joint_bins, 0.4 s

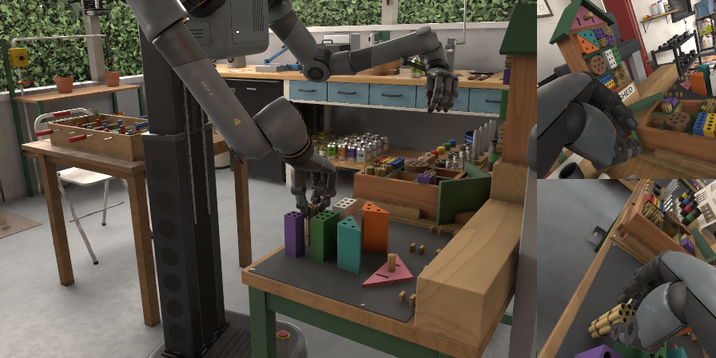R joints 45 90 -100 102 -18 26 61, 394 -313 83, 0 1 -100, 33 94 1, 22, tips 16 27 124, 25 66 125, 6 66 125, -13 41 62. L joints 18 33 0 89 93 -78 -45, 570 204 211, -7 -53 -85, -52 74 -42, 10, tips 17 -34 123, 25 -60 124, 6 -60 125, -14 -60 121. Torso joints 787. Base. Camera 702 -1224 441, -38 88 -29, 92 39 -3

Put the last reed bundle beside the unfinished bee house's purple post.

167 138 90 140 140 127 122 19 128 128 128 128 128 128 128 128 128 128 128 128 128 128 129 130 128 127 129 25 128 128 128 128 128 128 128 128 128 128 128 128 126 128 128 128
